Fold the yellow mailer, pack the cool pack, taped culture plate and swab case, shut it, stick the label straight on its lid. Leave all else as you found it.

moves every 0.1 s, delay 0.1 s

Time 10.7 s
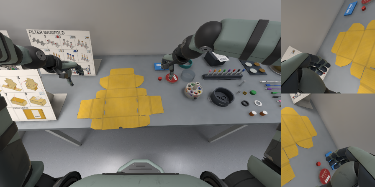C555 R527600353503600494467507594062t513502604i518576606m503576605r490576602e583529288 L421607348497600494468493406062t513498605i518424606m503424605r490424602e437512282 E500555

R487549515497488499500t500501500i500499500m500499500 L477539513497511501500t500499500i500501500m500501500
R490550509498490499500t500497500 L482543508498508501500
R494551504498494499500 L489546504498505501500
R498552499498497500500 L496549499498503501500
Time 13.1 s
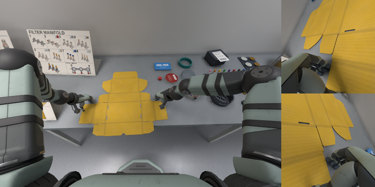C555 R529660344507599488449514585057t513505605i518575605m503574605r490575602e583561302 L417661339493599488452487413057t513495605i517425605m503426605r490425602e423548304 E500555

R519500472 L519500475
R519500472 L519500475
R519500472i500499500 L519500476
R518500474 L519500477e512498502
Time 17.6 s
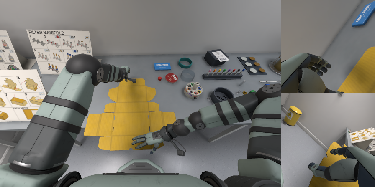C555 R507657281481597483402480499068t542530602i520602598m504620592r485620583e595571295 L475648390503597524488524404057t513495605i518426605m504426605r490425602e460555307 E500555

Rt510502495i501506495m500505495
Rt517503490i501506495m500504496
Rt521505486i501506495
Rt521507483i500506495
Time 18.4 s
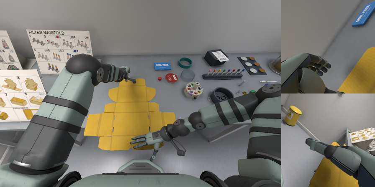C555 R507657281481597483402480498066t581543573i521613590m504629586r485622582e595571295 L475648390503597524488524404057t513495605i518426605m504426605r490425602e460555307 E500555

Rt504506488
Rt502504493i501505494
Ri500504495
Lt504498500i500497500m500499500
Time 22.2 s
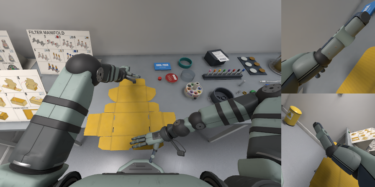C555 R507657281481597483402480498060t590552551i522620582m504629586r485622582e595571295 L475648390503597524488524404053t603496528i519432588m504429594r489434589e460555307 E500555

R495521498509505498500 L494528514497500500500
R495524498510506497500 L494532514497500500500
R496520498508506497500e497523499 L496525509497500500500
R497516497506505497500 L497519503498500501500
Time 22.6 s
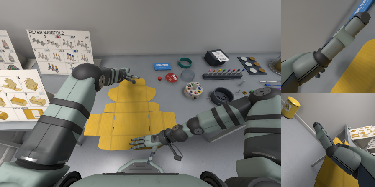C555 R506663281482598493402482502060t590552551i522620582m504629586r485622582e593578296 L474657394503598521488521403053t603496528i519432588m504429594r489434589e458566309 E500555

R499511496504504497500 L499515500498500501500
R499509497503502498500 L500515498498500500500
R499509498 L500515499498500500500
R499509499 L499509499498500500500
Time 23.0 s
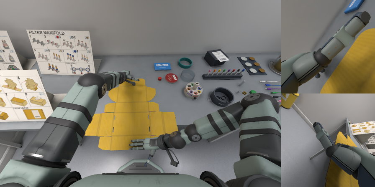C555 R505669281486599501401486507060t590552551i522621582m504629586r485622582e592584296 L473665395502599517488517402053t603496528i519432588m504429594r489434589e457575309 E500555

R499508499
R500506499m500499501
hold
Rm500499502
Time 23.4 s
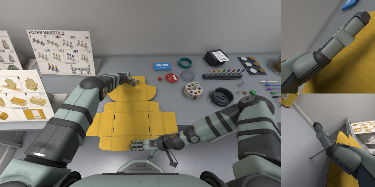C555 R505673280486599501401486506061t590552551i522621581m504629585r485622582e591587295 L473667395502599515488515402053t603496528i519432588m504430593r489434589e457578309 E500555

R499499499
L500499498
Rm500499500 L500499493
Rm500504494 L500499487
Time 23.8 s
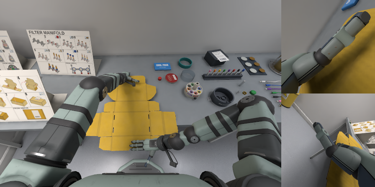C555 R505673280486599501401486507061t590552551i522621581m504629586r485622582e591587295 L473667395502599515488515402053t603496528i519432588m504430593r489434589e457578309 E500555

Rm500505493 L499500484
R499499499 L499499485
R499497499m500505493 L499499490
R499494500m500502497r500499500
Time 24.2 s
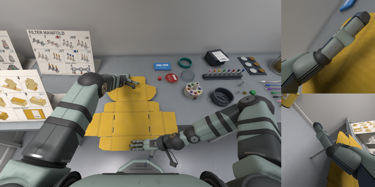C555 R505673280486599501401486506062t590552551i522621581m504631583r485622582e591587295 L473667390502599516488516402053t603496528i519432588m504429593r489434589e458573309 E500555

R500491500m500499501
R500488500m500496505
R499487502499500502500m500496505
R498487505498500503500
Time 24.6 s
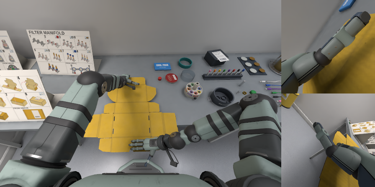C555 R505669281486599501401486506062t590552551i522621581m504631583r485621582e592584296 L473667389502599515488515402053t603496528i519432588m504430593r489434589e458572309 E500555

R498487513498505503500
R496487520498512502500
R494489526499519501500
R491493528500523499500e496504502
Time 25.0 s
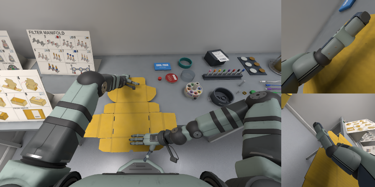C555 R504664286482598499403482515061t590552551i522621581m504629586r485621582e594580295 L473667389502599515488515402053t603496528i519432588m504430593r489434589e458572309 E500555

R488497530501527497500
R485501529502528495500
R486506526502524496500
R489510521501517498500
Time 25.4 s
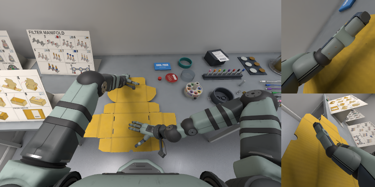C555 R500662298486599506414485548061t590552551i522621581m504629586r485621582e589582298 L473667389502599515488515402053t603496528i519432588m504430593r489434589e458572309 E500555

R494513513500510499500
R498514505
R500515501
R500514500
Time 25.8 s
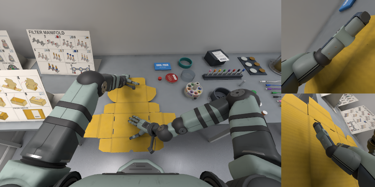C555 R497667305490599508423487562061t590552551i522621581m504629586r485621582e582586301 L473667389502599515488515402053t603496528i519432588m504430593r489434589e458571309 E500555

R500509499
R500505499500500500500m500497503
Ri501504494m500495506r500498504
Ri502504493m500492508r501495507
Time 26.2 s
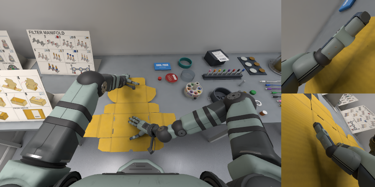C555 R497671305488599509423485562062t590552551i522622580m504631583r485622581e582589300 L473667389502599515488515402053t603496528i519432588m504430594r489434589e458572309 E500555

Ri502504493m500490510
R501503503i500501499m500489512
R501504506i499499501m499490510r500498502
R501504506i499498503r499504495e499498501
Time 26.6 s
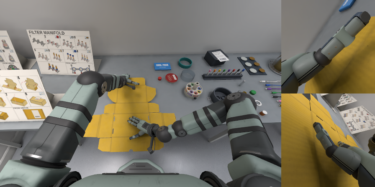C555 R496670306487599510423484562062t590552551i524624577m504629586r486620584e582589300 L473667389502599515488515402053t603496528i519432588m504430594r489434589e458572309 E500555

Ri499497504m496492508r497505493
Rm493495506r498505493
Rm490496505r499502498
R502504499m488496504r500501498
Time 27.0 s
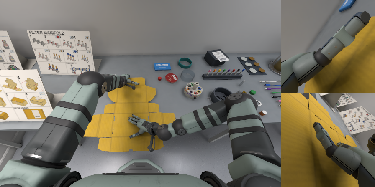C555 R496670308487599510423483561061t590552551i522621581m506628587r484623580e583589300 L473667389502599515488515402053t603496528i519431588m504430594r489434589e458572310 E500555

R502498496m488499500r501500500
R504494493m489503494r501498502
R503496490m496505493
R501502489m506505493
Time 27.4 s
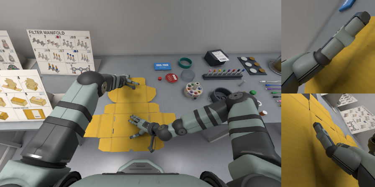C555 R497669306488599509423485562061t590552551i522621581m495629585r485623580e583588300 L473667389502599515488515402053t603496528i519432588m504430593r489434589e458572309 E500555

R500509491m508502498r501499501
R499511496m507499502
R500509498i501501498m506500500
Ri502502497m509502498r501498503
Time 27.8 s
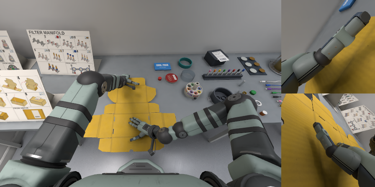C555 R497671304488599509423485562063t590552551i522622580m500632582r485623580e583590299 L473667389502599515488515402053t603496528i519432588m504430594r489434589e458572309 E500555

Ri502502496m511502496r501496506 L499500499
Ri501499500m512502495r500493508
Ri499496504m507502496r499490511 L499498498
Ri499496505m500503496r498489512 L499490495
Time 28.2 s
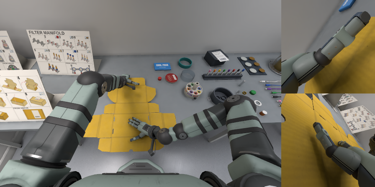C555 R497672304488599510424484562065t590552551i524624577m510634579r486624579e583591299 L473667389502599515488515402053t603496528i519432588m504430593r489434589e458572309 E500555

Ri498495507m492500500r498488512 L499481492499500500500
Ri498496507m492496507r499489511 L499474489498499500500
Ri498495507m494494509r499492508 L499471487497499500500
Ri498494507m498495507 L499465485496500501500
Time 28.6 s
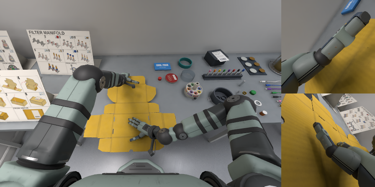C555 R497671304487599511423483562063t590552551i522621581m505633580r485622582e583591299 L473659387502599514489514402054t603496528i519429588m504430594r489434589e459560308 E500555

Rm499496505r500494506 L500459482494501501500
Ri499497504m499497504r501495505 L500455477492500501500
Ri500500499r501496504 L500454473490500501500
Ri500503495m498497503r502496503 L501454469489500501500
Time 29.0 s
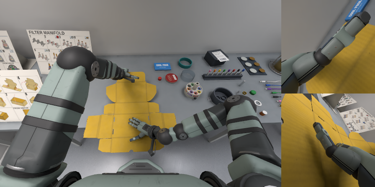C555 R497671304486598511423483562062t590552551i522620582m504631583r485621582e583591299 L473644381501600507489507401054t603496528i519429588m504430594r489434589e459546305 E500555

Ri501505493m497500499 L501454465489500501500
Rm497501498 L500457462490500501500
Ri501504493m497496504r501495506 L500461459490500501500
Ri500501499m498491510r500495507 L500464455489500501500
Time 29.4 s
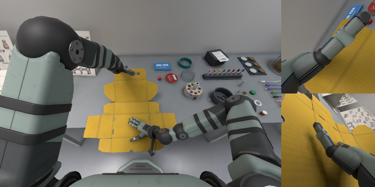C555 R497672304487599511423483562064t590552551i523624577m503633580r486623579e583591299 L473626367499600492488492401054t603496528i519431588m504430594r489434589e459527294 E500555

Ri500498503m498487515 L501468453489500501500
Ri500497504m499488513r499495507 L504472451489500501500
Ri500497505m500488513r499493508 L508477449489500501500e494476469
Rm501486514r499493508 L511483449489500501500e494481471
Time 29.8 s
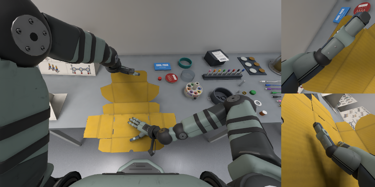C555 R497671304487599511423483562063t590552551i523623578m503631583r485622581e583591299 L474612348497597477489477403053t603496528i519431588m504430594r489434589e459513280 E500555

Ri499498502m502486514r499494506 L513486448489500501500e496483472
Ri500500499m502486514r499499501 L513491447489500502500e492486477
Ri500505493m502486513r498505493 L513496446490500502500e491488480
Ri500505493m502487512r498505493 L512503445490500501500
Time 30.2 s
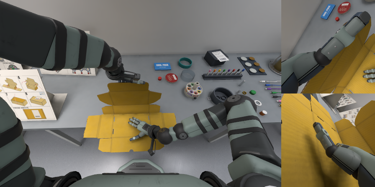C555 R497671305486598511423482562060t590552551i523620582m504629586r485620584e583591300 L479606326495593463489463408053t603496528i519431588m504430594r489434589e456505269 E500555

Ri500505493m502488511r498505493 L512508446490500501500e491495491
Ri500501499m501488512r500505493 L511514447490500502500e487500504
Ri500499502r501502497 L510520449488500504500e491505515
Ri500497504m499486514r501499502 L508525451486501508500e506511523
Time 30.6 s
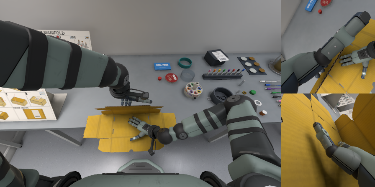C555 R497671305487598511424483562063t590552551i523625576m505631583r484625578e583591300 L484608303493587451490450414053t603496528i519432588m504429594r489434589e452503265 E500555

Rr501496505 L507525458485501510500
Ri500498502m498486514r501496504 L502507489496501503500
Ri500498502m498486514 L496487524509500494500
Ri500497503r500498503 L490476543515499491500
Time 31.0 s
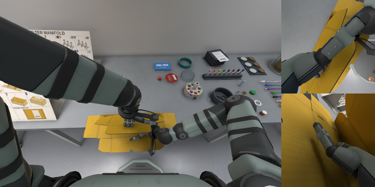C555 R497671305486598511424483562062t590552551i523622580m504631583r485623580e583591299 L486616288485577438495437423053t603496528i519432588m504430593r489434589e455506271 E500555

Ri499496504m497486514r500497504 L489477546515499492500
Ri500496504r501497505 L490481549512500495500
Rm499487513r501496504 L490486550510500498500
Ri501498503m500488512r502497503 L488493550508500499500
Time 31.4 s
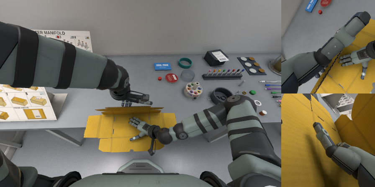C555 R497671305486598511424482562060t590552551i522620582m503630585r485621582e584591300 L483607308495589455489454412053t603496528i519432588m504430594r489434589e448504268 E500555

Ri502499502m501490510 L487498549508500499500
Ri502499501m501492508r502498502 L485503549509500499500
Ri501500501m500493507r501499501 L484507548509500499500
Rm500494506r500499501 L486511547509500499500
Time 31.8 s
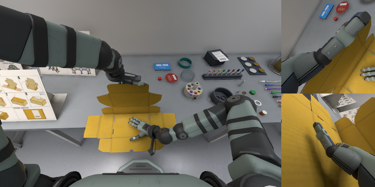C555 R497671305486598511423482562061t590552551i523620582m504630585r486621582e583591299 L478606329496594466489465407053t603496528i519432588m504430594r489434589e446507275 E500555

Ri499500500m499493507r499499501 L489514547509500499500
Ri499499501m499491509r498498502 L493518546509500499500
Ri498499500m498488512r498497503 L496520545509500499500
Rm498487514r498496504 L498518543508500499500
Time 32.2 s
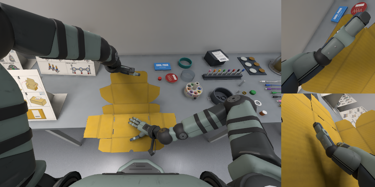C555 R497671304487599511423483562062t590552551i523622580m504631583r485623581e583591299 L474612349497597477489477403053t603496528i519432588m504430594r489434589e447515285 E500555

Ri499498502m498488513r499496505 L499513539506500499500
Ri500497503m499487513r500496506 L499496535
R502506498i501497504m500487513 L498479528502500500500
R501500499i502498504m501488512r502495505 L493470507502500500500
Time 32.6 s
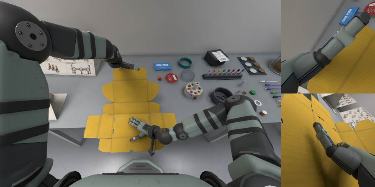C555 R497671304486598511423483562061t590552551i521620581m503630584r484622582e583591299 L473617366498599485488485402053t603496528i519432588m504430594r489434589e449524294 E500555

R501494500i502496505m501489511r502500500 L488470483502500500500
R503485500498498497500i501499501m501491508r501505493 L485469470502500500500
R506477499498496498500i500502498m500496504r500505494 L485469467502500500500
R510469500498494499500i499503496m499503497r499505493e515468498 L485470467502500499500
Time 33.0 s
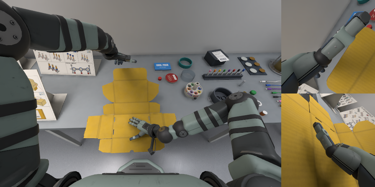C555 R497668304488599510422484561056t590552551i523617585m504623592r486619585e584587300 L469605364498599488488488401053t603496528i519432588m504430594r489434589e445516286 E500555

R512469501498493501500m499507493r499503496 L487473470
R508480500i499501499m499506494r499502497 L491482481
R503493499i500503496m500504496
R500499500
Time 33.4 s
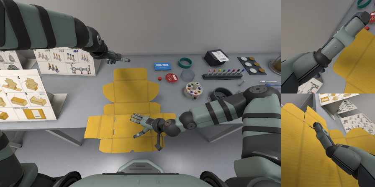C555 R501657305487599507418485555059t590552551i522619584m503627588r486622582e590576299 L464594353499599490488490401053t603496528i519432588m504430594r489434589e439507275 E500555

hold
L500500499
hold
L500499497
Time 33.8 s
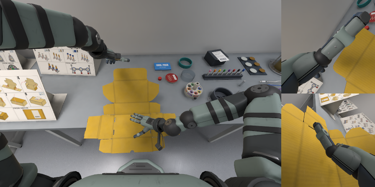C555 R501656305487599507418485555060t590552551i522620582m504629586r486621583e590576298 L464594353499599489488489401053t603496528i519432588m504430594r489434589e439507274 E500555

L500499498
R500500499
hold
hold
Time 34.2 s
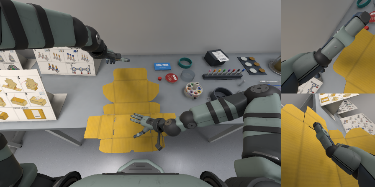C555 R501656305487599507418485555060t590552551i522620582m504629586r486621583e590576298 L464594353499599489488489401053t603496528i519432588m504430594r489434589e439507274 E500555

hold
R499489515500491498500t497482519i497481516m500460519r504465519 L479507491502507500500
R498478531500483496500t482467537i495463523m500454519r504462519 L458514484504515499500
R497472540500481495500t459458546i496463519m500458512r503464513 L446518480504518498500
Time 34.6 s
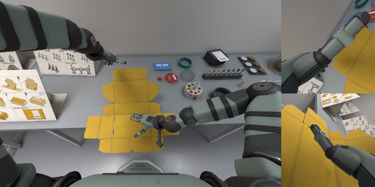C555 R501654309488599506414486548054t589543561i521610593m504609601r488605596e589573299 L458596351498600491482491402053t603496528i519432588m504430594r489434589e436507273 E500555

R496472539499480495500t434463535i498477507r501484502 L445518480504518498500
R498472540499480496500t439477518i500497500m500496500r500496501 L450519480505518498500
R500474536499481496500i500502498m500497500r500498500 L458521479505519498500
R501483522499488498500i500500499r500499500 L470527476506518497500e453523491
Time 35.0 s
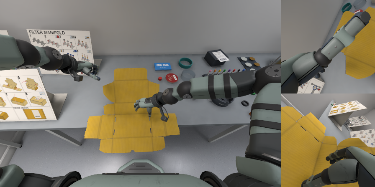C555 R501642326493600502403493522067t522501605i518580606m504581605r489581602e585558300 L438604343500600498457498410053t603496528i519432588m504430594r489434589e416510268 E500555

Rm500498500 L481534474507518496500e456528494
Rt498497499i500499500 L492540471508518495500
Rt499505501i500496501m500498500 L500540471508517495500
Rt499500500i500499500m499500500 L502527480505510497500
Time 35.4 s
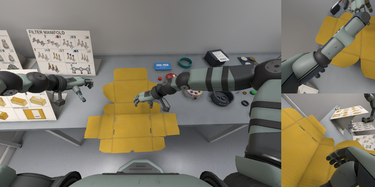C555 R501639329495600501401494515068t513498605i518579605m504579605r489579602e582555301 L431618333507599508436510424053t603496528i519432588m504430594r489434589e397520265 E500555

Rt500502500i500498500m500499500 L502511492502504499500
Rt501507500i500496500m500498500 L502500499
Rt501515500i500492500m500496500
Rt500498499i500502500m500501500
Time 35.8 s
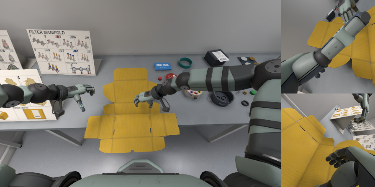C555 R501639329494600501401494515059t513504605i518575606m503577605r489579602e582555301 L431623330510599510432514428053t603496528i519432588m504430594r489434589e392526265 E500555

hold
R500500499m500503500 L500499500
R501500500
L501500500
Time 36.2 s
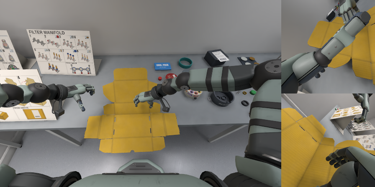C555 R501640329494600501401494515064t512501604i518578606m503578605r489579602e582555301 L431623330510599510432514428053t603496528i519432588m504430594r489434589e392526265 E500555

hold
hold
hold
B496500500
B485503501
